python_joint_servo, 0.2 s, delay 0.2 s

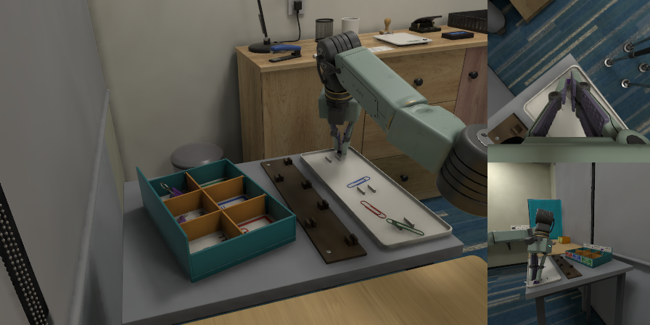R joints -22 90 75 113 72 88 38, 544 -310 33, -23 -26 -94, -76 65 0, 6. Torso joints 490. Base. Camera 991 464 441, -23 -86 -46, -96 28 -5
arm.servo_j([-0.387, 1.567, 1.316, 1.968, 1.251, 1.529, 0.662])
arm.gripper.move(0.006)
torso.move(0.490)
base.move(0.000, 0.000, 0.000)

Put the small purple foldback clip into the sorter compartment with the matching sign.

arm.servo_j([-0.380, 1.593, 1.283, 1.952, 1.218, 1.550, 0.656])
arm.gripper.move(0.000)
